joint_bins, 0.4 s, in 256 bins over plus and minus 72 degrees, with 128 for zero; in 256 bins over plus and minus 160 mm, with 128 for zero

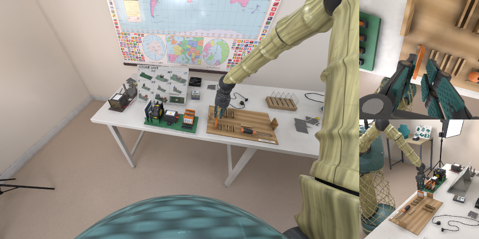R joints 132 18 8 101 -32 -35 35, 756 -291 128, 0 0 -100, -26 -97 0, 20. Torso joints 803. Camera 131 -5 732, 70 -4 -72, -5 -100 0

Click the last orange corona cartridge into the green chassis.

123 126 127 127 128 133 130 46 128
